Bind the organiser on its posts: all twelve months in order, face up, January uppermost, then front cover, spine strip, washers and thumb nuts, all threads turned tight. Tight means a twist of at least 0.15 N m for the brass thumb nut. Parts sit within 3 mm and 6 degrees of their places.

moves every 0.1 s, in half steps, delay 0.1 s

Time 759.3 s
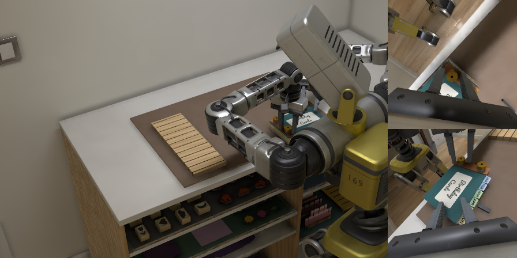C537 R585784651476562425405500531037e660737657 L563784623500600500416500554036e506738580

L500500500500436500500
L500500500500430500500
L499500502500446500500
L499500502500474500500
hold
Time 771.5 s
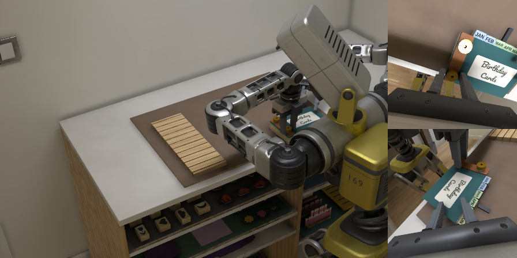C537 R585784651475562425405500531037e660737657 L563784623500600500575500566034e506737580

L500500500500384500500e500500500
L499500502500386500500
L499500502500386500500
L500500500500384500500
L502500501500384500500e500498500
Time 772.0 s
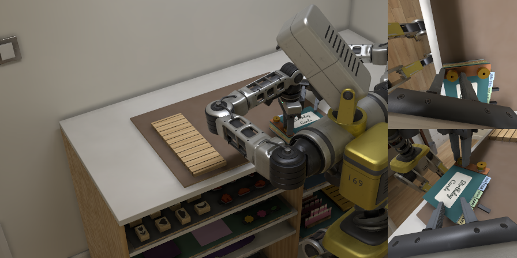C537 R585784651475562425405500531037e660737657 L563784623500600500476500597034e506737580

L502502501500384500500
L499502502500384500500
L500500500501384498500
L500500500501384498500
L500500500500384500500e498496499
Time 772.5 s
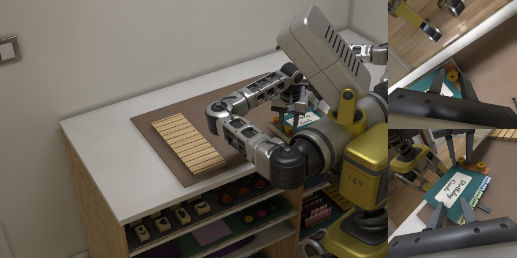C537 R585784651476561425405500531037e660737657 L563784623500600500403500523034e506738580

L500500500500384500500
L500500500500386500500
L500500500498386499500
L499500502500384500500
L499500502500384500500
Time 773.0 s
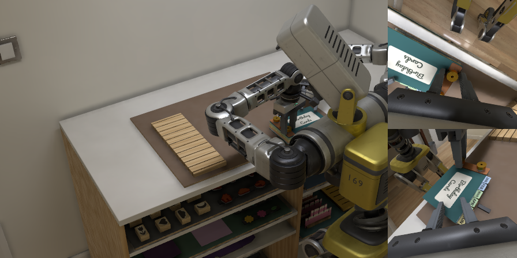C537 R585784651475562425405500531037e660737657 L563784623500600500435500424034e506739580

L500500500501384498500e498500499
L500502500500392500500
L500502500500434500500
L502500501500476500500
hold
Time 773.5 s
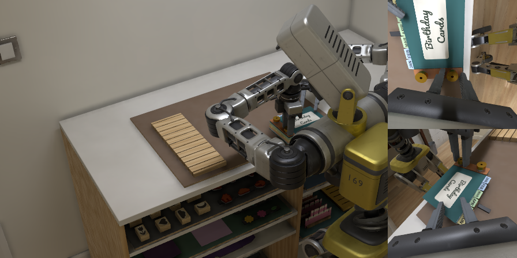C537 R585784651475562425405500531037e660737657 L563784623500600500524500403034e506740580

hold
hold
hold
L499502502
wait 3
L500502500500500500482
hold
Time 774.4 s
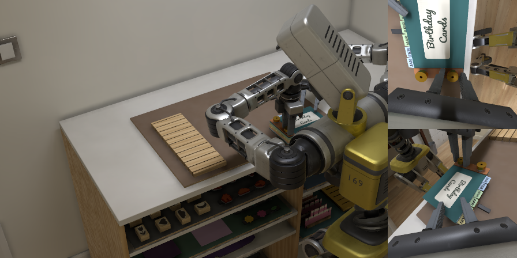C537 R585784651475562425405500531037e660737657 L563784623500600500526500403034e506740580

L500500500
hold
L500500500500526500500
L500500500500574500500
L500500500500604500500
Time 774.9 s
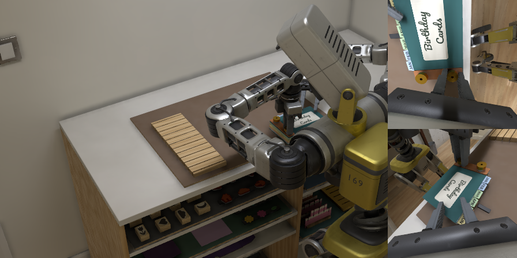C537 R585784651475561425405500531037e660737657 L563784623500600500510500401024e506740580

L500500500500614500500
L500500500500616500500
L500500500500616500500e497492498
L500500500500616500500
L500500500500616500500
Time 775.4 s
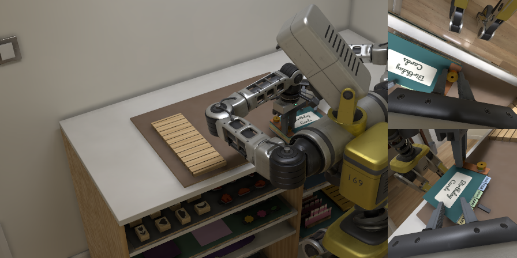C537 R585784651475562425405500531037e660737657 L563784623500600500417500444024e506739580

L500500500500616500500
L500500500500616500500
L500500500500616500500
L500500500500616500500e498492499
L502500501500616500500
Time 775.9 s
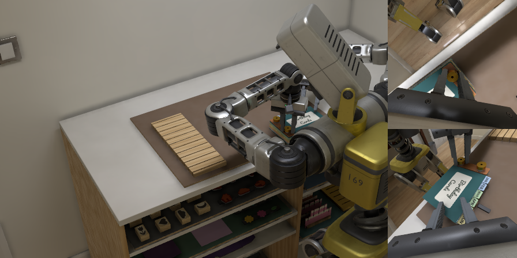C537 R585784651475561425405500531037e660736657 L563784623500600500413500549024e506738580

L502500501500614500500
L502500501500614500500
L500500500500616500500
L500500500500616500500
L500500500500616500500
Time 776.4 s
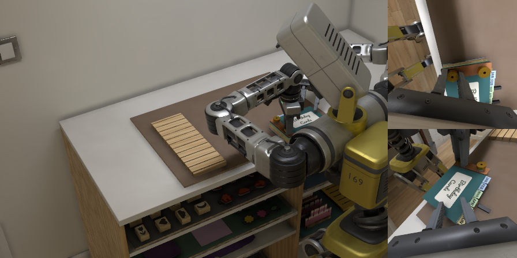C537 R585784651475561425405500531037e660736657 L563784623500600500503500600024e506737580

L502500501500616500500
L500500500500616500500e499490502
Re503504499 L500500500500616500500
R502506501 L500500500500616500500
L500500500500616500500
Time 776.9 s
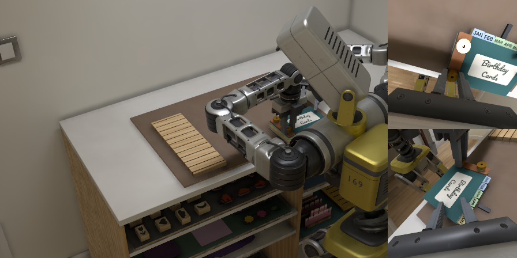C537 R585784651476561425405500531037e660737657 L563784623500600500590500543024e506736580

L500500500500616500500
L500500500500616500500
L500500500500616500500
L500500500500590500500
L500500500500542500500
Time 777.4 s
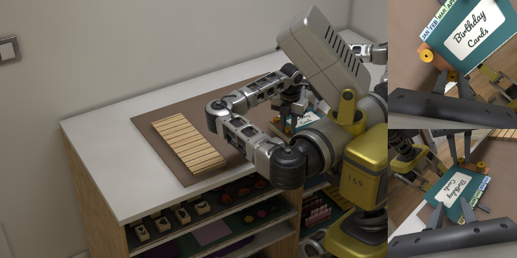C537 R585784651475561425405500531037e660736657 L563784623500600500581500441024e506736580

L500500500500510500500
hold
hold
L500500500500500500510
hold
hold
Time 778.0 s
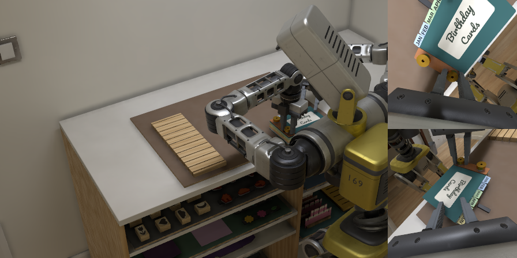C537 R585784651475561425405500531037e660736657 L563784623500600500574500433034e506736580

hold
L499500502500474500500
L499500502500426500500e498494499
L500500500500394500500
L500500500500386500500
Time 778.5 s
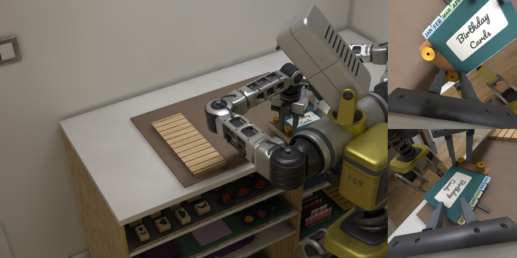C537 R585784651475562425405500531037e660736657 L563784623500600500593500464034e505736580

L500500500500386500500
L500500500500384500500
L502500501500384500500e500498500
L501500503500384500500
L499500502500384500500
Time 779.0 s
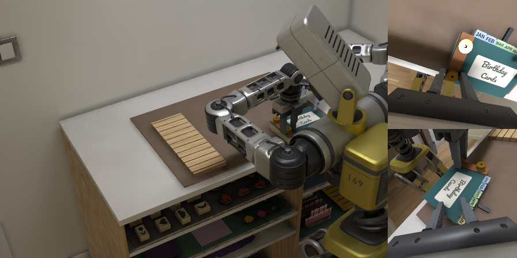C537 R585784651475562425405500531037e660736657 L563784623500600500575500566034e506736580

L500502500500384500500
L500500500500384500500
L500500500500384500500e498496499
L500500500500386500500
L499500502500386500500
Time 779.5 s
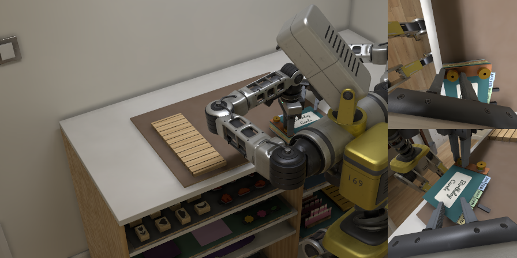C537 R585784651475561425405500531037e660736657 L563784623500600500475500597034e506737580

L499500502500384500500
L500500500500384500500
L500500500500384500500
L502502501501384498500e498498499
L500502500501384498500
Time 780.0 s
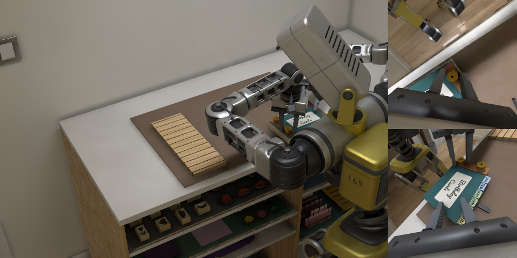C537 R585784651475561425405500531037e660736657 L563784623500600500403500522034e506738580

L500500500498384499500
L499500502498384499500
L499500502500384500500
L500500500500384500500
L500500500500384500500e500500500
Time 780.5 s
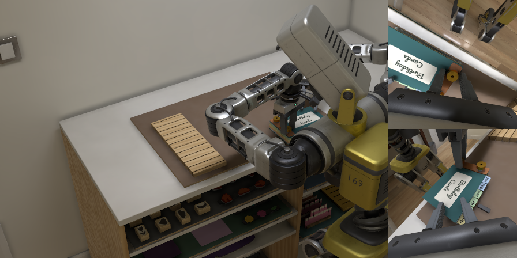C537 R585784651475561425405500531037e660736657 L563784623500600500436500423034e506739580

L500500500500384500500
L500500500500384500500
L500502500500412500500
L501502503500458500500
hold
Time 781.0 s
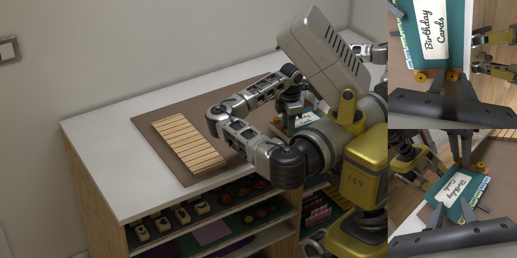C537 R585784651475561425405500531037e660736657 L563784623500600500524500403034e506740580

L500500500
hold
L500500500500500500482
hold
hold
hold
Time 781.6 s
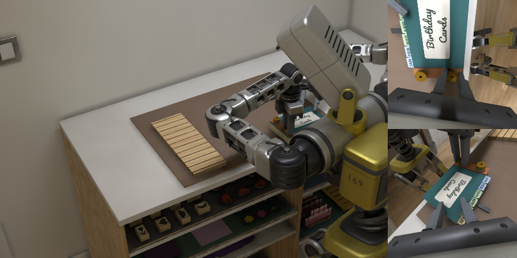C537 R585784651475561425405500531037e660736657 L563784623500600500526500403024e506740580

L500500500500526500500
L500500500500574500500
L500500500500606500500
L500500500500614500500e497490498
L500500500500616500500
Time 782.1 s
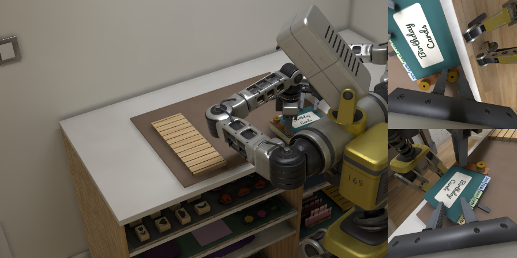C537 R585784651475561425405500531037e660736657 L563784623500600500479500402024e506740580

L500500500500616500500
L500500500500616500500
L500500500500616500500
L500500500500616500500
L500500500500616500500
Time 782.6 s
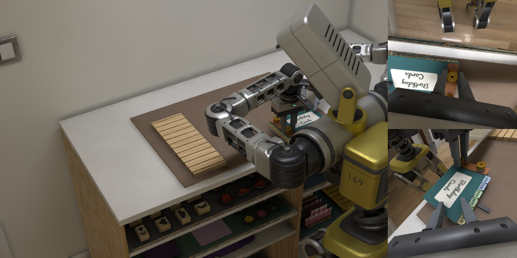C537 R585784651475561425405500531037e660736657 L563784623500600500403500474024e506739580

L500500500500616500500e498492499
Re500506500 L500500500500616500500
L500500500500614500500
L500500500500614500500e498494499
L500500500500616500500
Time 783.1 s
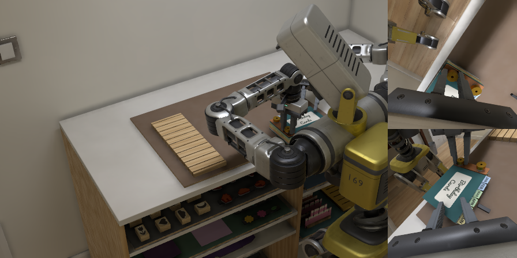C537 R585784651475561425405500531037e660736657 L563784623500600500433500574024e506738580

L500500500500616500500
L500500500500616500500
L500500500500616500500
L500500500500616500500
L500500500500616500500
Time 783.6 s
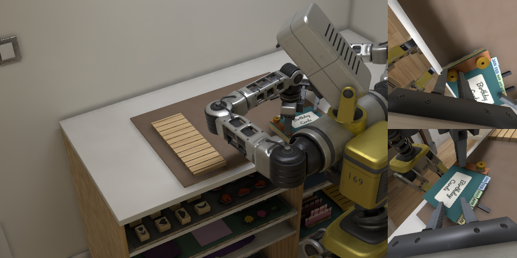C537 R585784651475561425405500531037e660736657 L563784623500600500535500594024e506737580

L500500500502616501500
L500500500502616501500
L500500500500616500500
L500500500500616500500e499488502
L500500500500616500500
